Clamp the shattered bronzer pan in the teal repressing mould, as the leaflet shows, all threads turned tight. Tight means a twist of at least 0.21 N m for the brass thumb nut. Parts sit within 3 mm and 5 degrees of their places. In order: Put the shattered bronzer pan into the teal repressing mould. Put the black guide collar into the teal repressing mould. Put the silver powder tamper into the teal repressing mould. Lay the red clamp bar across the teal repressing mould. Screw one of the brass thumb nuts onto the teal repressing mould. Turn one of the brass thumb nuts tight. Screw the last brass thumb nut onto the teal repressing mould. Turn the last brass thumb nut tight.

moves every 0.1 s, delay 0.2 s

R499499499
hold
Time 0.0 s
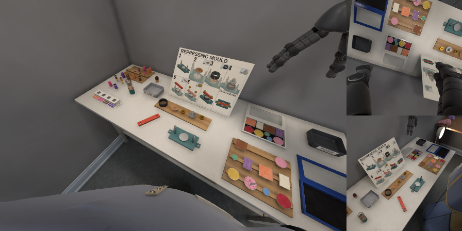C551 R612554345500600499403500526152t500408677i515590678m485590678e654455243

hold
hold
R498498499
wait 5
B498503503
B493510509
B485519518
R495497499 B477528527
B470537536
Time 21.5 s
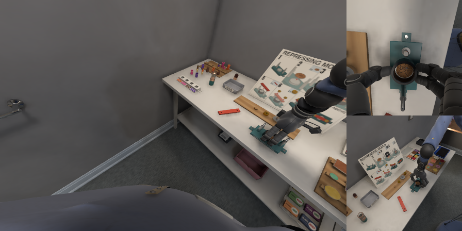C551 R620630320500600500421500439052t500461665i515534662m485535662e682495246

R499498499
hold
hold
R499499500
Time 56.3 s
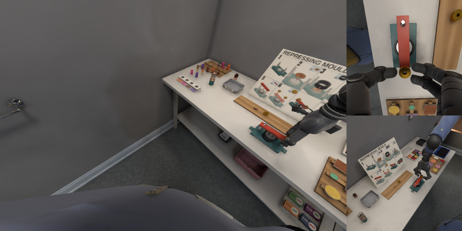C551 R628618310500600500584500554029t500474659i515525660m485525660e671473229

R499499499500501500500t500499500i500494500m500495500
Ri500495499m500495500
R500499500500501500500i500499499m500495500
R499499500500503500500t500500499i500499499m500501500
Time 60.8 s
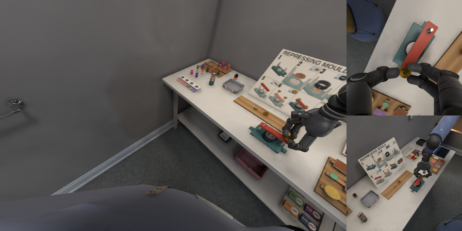C551 R628619310500600500542500591017t500478658i515518661m485517660e678483227

R499498500500460500500t500496500i500504500m500504500
R499498499500452499500t500495500i500507499m500507500
R499498499500450499500t500498500i500505499
R499498500500450500500i500503499m500503500
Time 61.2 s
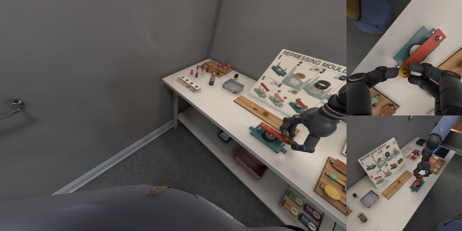C551 R628619310500600499511501599023t500475659i515521661m485520660e678483227

R499499500500451500500e503505496
R499499500500451500500
R499499499500450500500
R499498500500450500500
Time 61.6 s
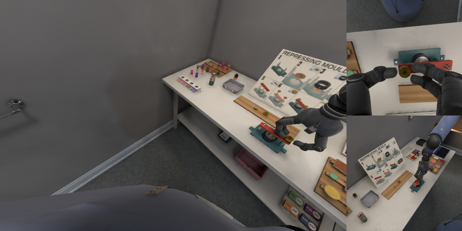C551 R628618310500600500443500582030t500473659i515526660m485525660e677481227

R499498500500451499500
R499498500500451499500
R499499500500451500500
R499499500500451500500
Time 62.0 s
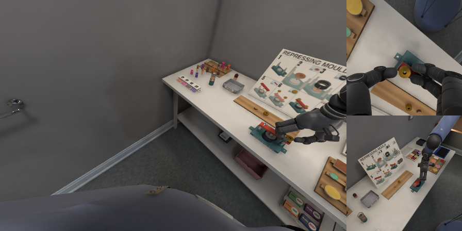C551 R628618310500600500403500524030t500473659i515526660m485525660e676480227

R499498499500450499500e502502499
R498498499500450499500
R498499500500450500500
R499499500500451500500
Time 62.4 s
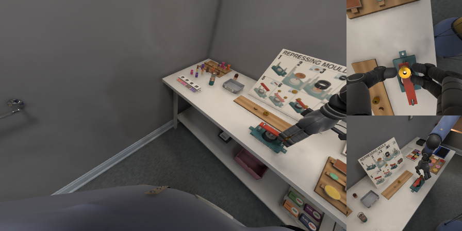C551 R628618311500600500411500455030t500473659i515526660m485525660e676479227

R499498500500451500500
R498498500500450499500
R498498500500450499500
R498499499500451500500
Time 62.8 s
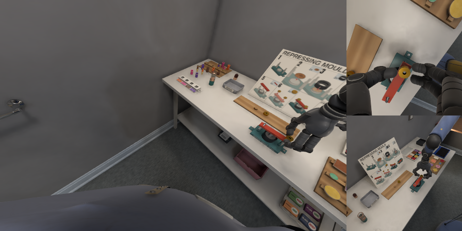C551 R628619311499600500463500407030t500473659i515526660m485525660e675478228

R499499499500451500500
R499498499500450500500e501502498
R498498499500450499500
R498498499500451500500
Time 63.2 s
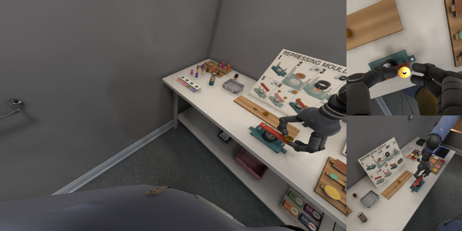C551 R628619311499600500533500406030t500473659i515526660m485525660e674476229

R499498499500451500500
R499499500500451500500
R499499499500450499500
R499499499500450499500
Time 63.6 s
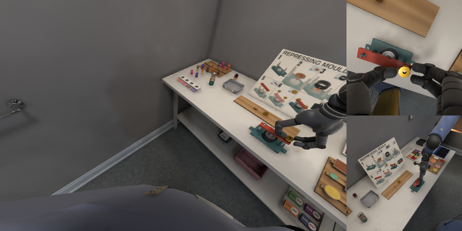C551 R628618310499600500587500451030t500473659i515526660m485525660e673475229

R498498499500450500500
R498498499500450500500
R499499499500461500500e503503498
R499499499500480500500
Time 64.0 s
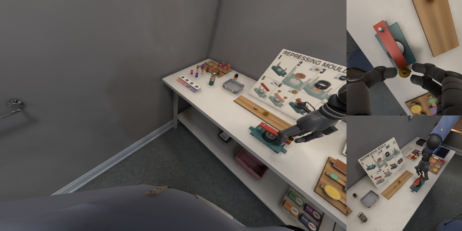C551 R628618310500600500598500521030t500473659i515526660m485525660e672473229

hold
hold
Rt500506500i500496500m500496500
Ri500495500m500495500
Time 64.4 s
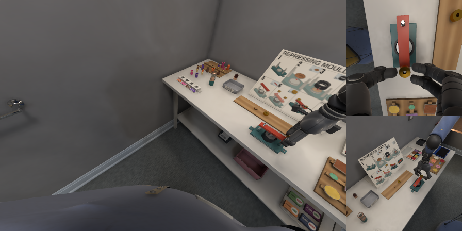C551 R628619310500600500584500554030t500473659i515526660m485525660e672473229

R499498499500501500500m500495500
Rt500498500i500495500m500495500
Ri500495500m500495500
R499499500500501500500i500495500m500495500
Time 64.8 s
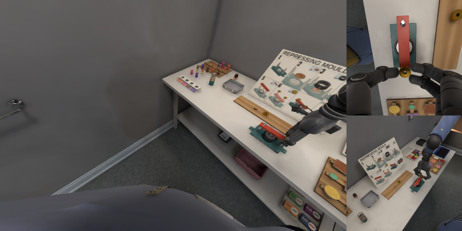C551 R628618310500600500585500553021t500477659i515521660m485521660e672473229

R499499500500504500500i500501500m500495500
R499499499500509500500t500503499i500499499m500499499
R498499499500525500500t500506498i500497498m500497498
R498499499500540500500t500507497i500495498m500496497
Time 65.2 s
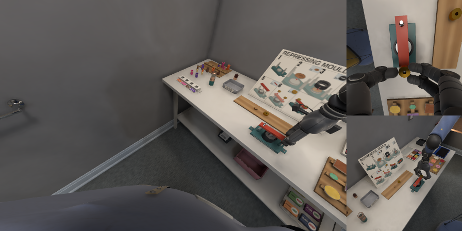C551 R628618310500600500586500551020t500475659i515518660m485517661e672473229

R498499500500548500500i500495498m500495497
R499499500500549500500t500506497i500494497m500494496
R499499500500549500500t500507497i500493497m500493496
R499498500500550500500
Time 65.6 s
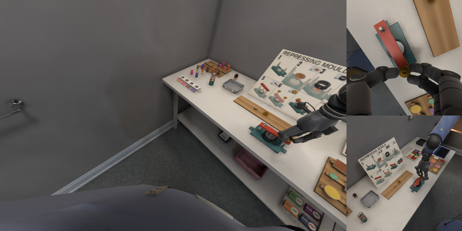C551 R628619310499600500600501504018t500478658i515519660m485517660e672474229

R499498500500550500500
R499499500501549500500
R499499500501549500500
R499498500500550500500
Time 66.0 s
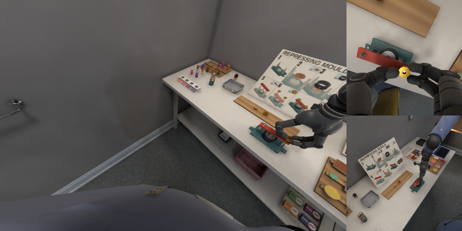C551 R628619310499600499578500437018t500478658i515518660m485517660e673475229

R500499500500550500500
R500499500500550500500e505509497
R500499499500549500500
R500499499500550500500
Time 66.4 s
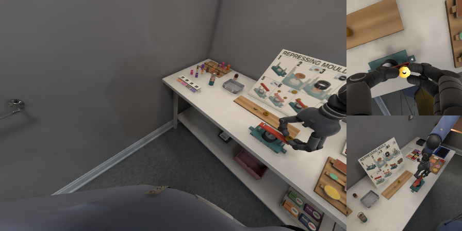C551 R628619311500600500517500402018t500478658i515518660m485517660e674476229

R500499499500550500500
R500499499500550500500
R500499499501549500500
R500499499501549500500
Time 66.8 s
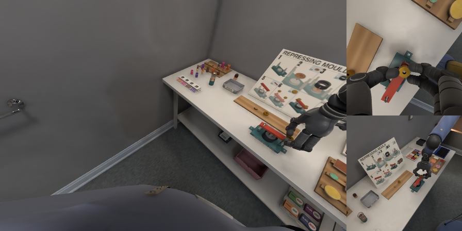C551 R628618311500600500448500414018t500478658i515518660m485517660e675478228

R500499498500550500500
R500499498500550500500
R500499498500550500500e506509497
R500499498500550500500
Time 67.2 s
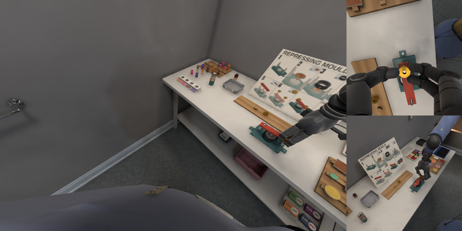C551 R628618311500600500405500469018t500478658i515518660m485517660e676479228

R499499498500550500500
R499499498500549500500
R499499498500549500500
R499499498500550500500
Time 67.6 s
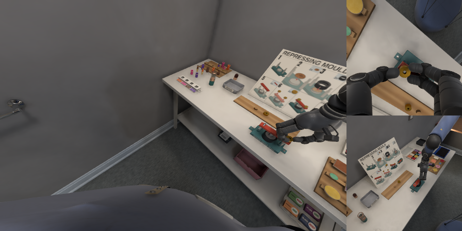C551 R628619310500600500412500548018t500478658i515519660m485518660e677481227

R499499498500550500500
R498499498500549500500
R498499498500549500500
R498499498500549500500e505509497
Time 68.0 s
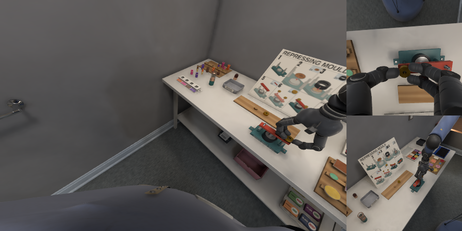C551 R628619310500600500465500594018t500478658i515519660m485518660e677482227

R498499498500550500500
R498499498500539500500
R498499499500520500500
hold
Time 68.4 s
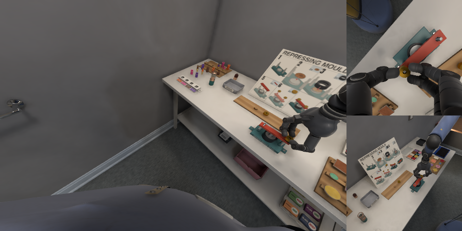C551 R628619310500600500526500596018t500478658i515519660m485518660e678483227

hold
Rt500504498i500494497m500494497
R499499499500499500500t500501499i500498499m500498499
R499499499500497500500t500499500i500501500m500501500
R498499499500491499500t500498500i500502500m500502500
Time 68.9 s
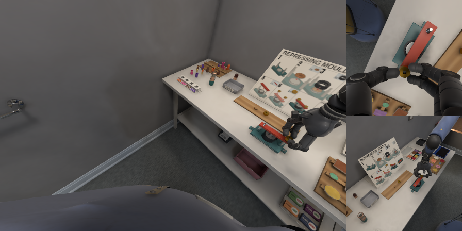C551 R628619310500600500543500590018t500478658i515519660m485518660e678484227

R499499499500476499500t500497500i500504500m500504500
R499498499500460500500t500496500i500505500m500505500
R499498499500452500500t500496500i500505500m500507500
R499498499500451499500t500499500i500503500m500505500
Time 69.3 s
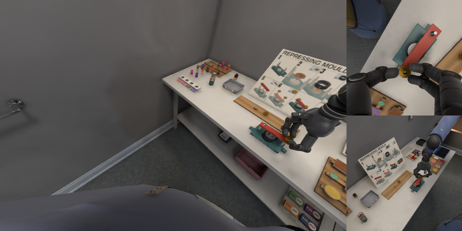C551 R628619310500600500520500598023t500475658i515521660m485520660e678483227

R499498500500450499500m500502500e501501500
R499498500499450500500
R500499500499451500500
R500499500500451500500
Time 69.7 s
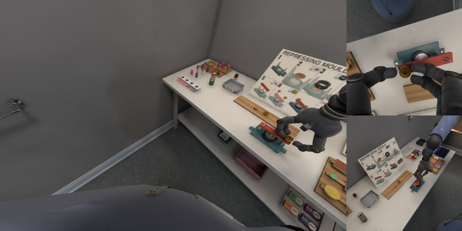C551 R628618310500600500459500591030t500473658i515525660m485525660e677482227

R499498500500450500500
R498498499500451500500
R498499500500450499500e502503499
R499499500500450499500
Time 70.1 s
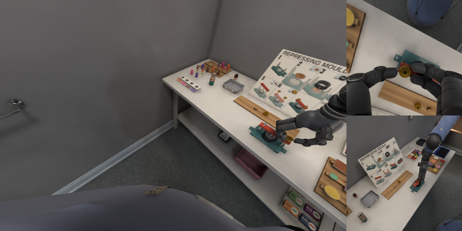C551 R628619310500600500409500542029t500473658i515525660m485525660e677481227

R499499500500451500500
R499498500500451500500
R499498499500451500500
R499498499500451499500
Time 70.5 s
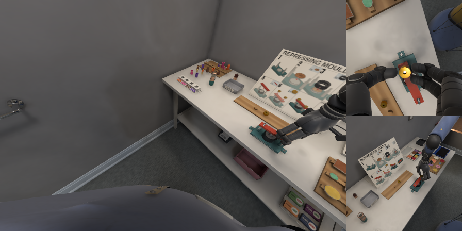C551 R628618311500600500404500471029t500473658i515525660m485525660e676480228

R498499500500450499500
R498499500500450500500
R498498500500450500500
R499498499500451500500
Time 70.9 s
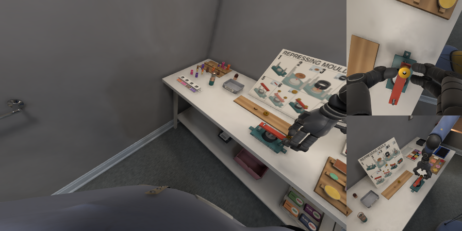C551 R628618311500600500447500415029t500473658i515525660m485525660e675478228

R499498499500451500500
R498499500500451500500e502502499
R498499500500451499500
R499499499500450499500
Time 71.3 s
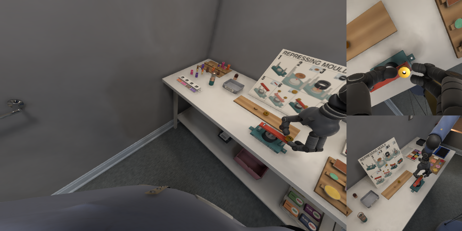C551 R628618311499600500516500401029t500473658i515525660m485525660e674476228

R499498499500450500500
R498498499500451500500
R498498499500451500500
R499499499500450500500
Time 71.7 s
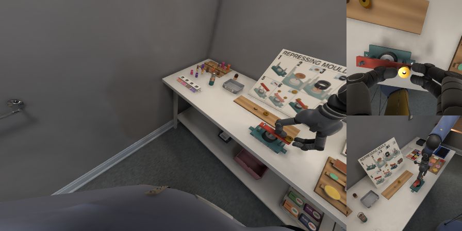C551 R628619311500600500577500436029t500473658i515525660m485525660e673475229

R499499499500450500500e502503498
R499499499500451500500
R499498499500451500500
R499498499500461499500
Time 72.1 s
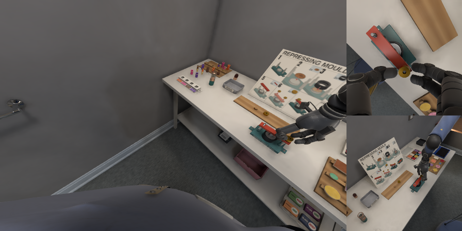C551 R628619310500600500600500502029t500473658i515525660m485525660e672474229

R498498499500480499500
hold
R499499500
hold
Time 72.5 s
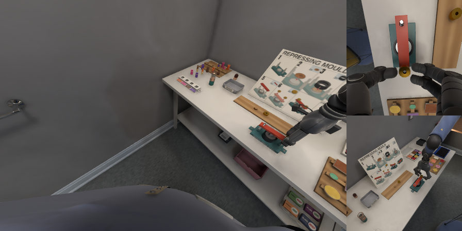C551 R628618310500600500585500553029t500473658i515525660m485525660e671472230

R499499499500500500500
Rt500505501i500496500m500496500
Ri500495500m500495500
Rt500505500i500495500m500495500
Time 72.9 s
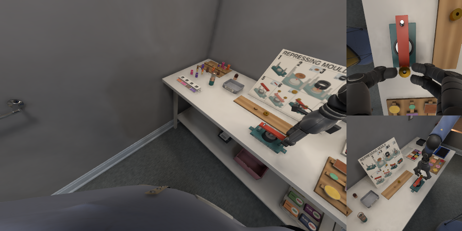C551 R628619310500600500585500553029t500474658i515525660m485525660e671473230

Rt500499500i500495500m500495500
R499498500500501500500i500495500m500495500
Ri500499500m500495500
R499499499500501500500m500499500
